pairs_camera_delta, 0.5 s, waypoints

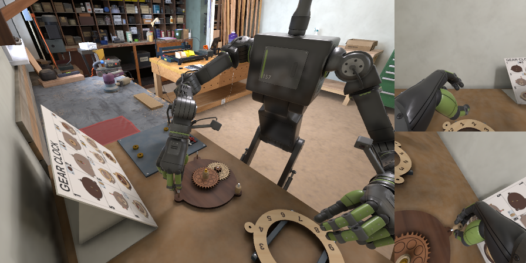R -57 155 554, -3 84 54, -25 51 -82, 10, tips 15 34 124, 24 58 125, 6 59 125, -10 42 56, -22 42 51. L 251 179 357, -82 52 24, 33 8 94, 45, tips 15 -17 124, 24 -77 125, 7 -77 125, -10 -40 66, -21 -39 60. Base. Camera 1362, 2 -84 -54

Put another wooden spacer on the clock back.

R: position x=+0 y=+2 z=+4 rotation rx=-1.4 ry=-0.8 rz=+1.7 grip=-10 thumb thumb_x=+0 thumb_y=+8 thumb_z=-3 index index_x=-1 index_y=-3 index_z=-1 middle middle_x=+0 middle_y=-6 middle_z=-2 ring ring_x=+0 ring_y=+0 ring_z=+0 little little_x=+1 little_y=-1 little_z=+1 | L: position x=+0 y=+0 z=+0 grip=-1 thumb thumb_x=+0 thumb_y=+0 thumb_z=+0 index index_x=+0 index_y=+1 index_z=+0 middle middle_x=+0 middle_y=+1 middle_z=+0 ring ring_x=+0 ring_y=+0 ring_z=+1 little little_x=+0 little_y=+0 little_z=+1 | base forward=+0 left=-1 turn_left=+0.0
